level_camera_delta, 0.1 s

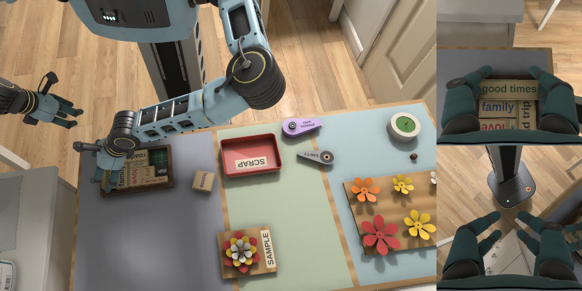R -453 733 471, 25 91 34, 81 0 -59, 26, tips 19 -21 131, 19 21 131, -19 21 131, -19 -21 131. L -354 770 318, -57 82 -6, -13 -2 99, 59, tips 19 39 131, 19 -35 132, -19 -59 130, -19 59 130. Base. Camera 825, -4 90 44, 100 5 0

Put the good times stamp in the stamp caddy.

R500500500500500500501t500501500i500500500m500499500r500501500 L501502496504500501499t500500500i500500500m500519502r500481502 B500500500
